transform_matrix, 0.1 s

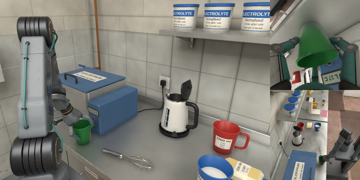R 381 256 76, 42 -5 -91, 83 42 36, 88, tips 0 -55 146, 44 25 146, -43 25 146. Camera -118 -526 659, 71 60 -37, 64 -77 0
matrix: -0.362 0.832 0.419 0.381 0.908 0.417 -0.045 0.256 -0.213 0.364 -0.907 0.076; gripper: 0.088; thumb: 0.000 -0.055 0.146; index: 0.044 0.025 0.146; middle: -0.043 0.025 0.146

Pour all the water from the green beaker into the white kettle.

matrix: -0.362 0.832 0.420 0.381 0.908 0.417 -0.045 0.256 -0.213 0.365 -0.906 0.076; gripper: 0.073; thumb: 0.000 -0.043 0.146; index: 0.028 0.016 0.144; middle: -0.028 0.016 0.144
